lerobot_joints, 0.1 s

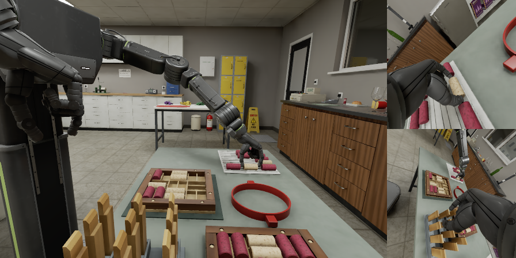R joints 86 79 -93 107 116 -57 -52, 452 -300 243, 0 0 -100, 34 94 0, 15, tips 12 20 104, 13 60 105, 5 36 62, -9 34 55, -18 32 50. L joints 74 20 -119 46 58 -35 78, 682 231 31, 0 0 -100, -95 -32 0, 31, tips 13 -9 105, 13 -68 105, 6 -37 62, -8 -34 56, -18 -33 50. Torso joints 785. Base. Camera 709 -477 301, -33 92 -21, 94 34 2
{"right_j1.pos": 85.7, "right_j2.pos": 78.8, "right_j3.pos": -93.3, "right_j4.pos": 106.6, "right_j5.pos": 115.8, "right_j6.pos": -57.0, "right_j7.pos": -52.2, "right_grip.pos": 19, "right_thumb_x.pos": 12.3, "right_thumb_y.pos": 19.8, "right_thumb_z.pos": 104.0, "right_index_x.pos": 12.8, "right_index_y.pos": 59.8, "right_index_z.pos": 105.0, "right_middle_x.pos": 5.5, "right_middle_y.pos": 36.0, "right_middle_z.pos": 62.1, "right_ring_x.pos": -8.6, "right_ring_y.pos": 34.1, "right_ring_z.pos": 54.9, "right_little_x.pos": -18.1, "right_little_y.pos": 32.4, "right_little_z.pos": 49.8, "left_j1.pos": 74.1, "left_j2.pos": 20.0, "left_j3.pos": -119.2, "left_j4.pos": 45.7, "left_j5.pos": 58.1, "left_j6.pos": -35.3, "left_j7.pos": 77.8, "left_grip.pos": 39, "left_thumb_x.pos": 12.8, "left_thumb_y.pos": -8.6, "left_thumb_z.pos": 104.6, "left_index_x.pos": 12.6, "left_index_y.pos": -68.0, "left_index_z.pos": 105.4, "left_middle_x.pos": 5.7, "left_middle_y.pos": -36.5, "left_middle_z.pos": 61.9, "left_ring_x.pos": -8.3, "left_ring_y.pos": -33.7, "left_ring_z.pos": 55.6, "left_little_x.pos": -18.3, "left_little_y.pos": -32.7, "left_little_z.pos": 49.5, "t1.pos": 785.2, "forward.pos": 0.0, "left.pos": 0.0, "turn_left.pos": 0.0}

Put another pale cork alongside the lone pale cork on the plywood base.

{"right_j1.pos": 85.8, "right_j2.pos": 78.8, "right_j3.pos": -93.2, "right_j4.pos": 106.6, "right_j5.pos": 115.8, "right_j6.pos": -57.1, "right_j7.pos": -52.1, "right_grip.pos": 19, "right_thumb_x.pos": 12.5, "right_thumb_y.pos": 20.3, "right_thumb_z.pos": 104.0, "right_index_x.pos": 12.8, "right_index_y.pos": 59.7, "right_index_z.pos": 105.0, "right_middle_x.pos": 5.5, "right_middle_y.pos": 36.1, "right_middle_z.pos": 62.2, "right_ring_x.pos": -8.6, "right_ring_y.pos": 34.2, "right_ring_z.pos": 55.0, "right_little_x.pos": -17.5, "right_little_y.pos": 32.5, "right_little_z.pos": 49.2, "left_j1.pos": 79.6, "left_j2.pos": 23.5, "left_j3.pos": -121.0, "left_j4.pos": 56.1, "left_j5.pos": 56.3, "left_j6.pos": -39.4, "left_j7.pos": 82.7, "left_grip.pos": 18, "left_thumb_x.pos": 13.3, "left_thumb_y.pos": -22.8, "left_thumb_z.pos": 103.1, "left_index_x.pos": 14.1, "left_index_y.pos": -54.3, "left_index_z.pos": 103.9, "left_middle_x.pos": 5.7, "left_middle_y.pos": -36.5, "left_middle_z.pos": 58.9, "left_ring_x.pos": -8.3, "left_ring_y.pos": -33.7, "left_ring_z.pos": 52.6, "left_little_x.pos": -17.3, "left_little_y.pos": -32.7, "left_little_z.pos": 47.6, "t1.pos": 784.2, "forward.pos": 0.0, "left.pos": 0.1, "turn_left.pos": 0.0}
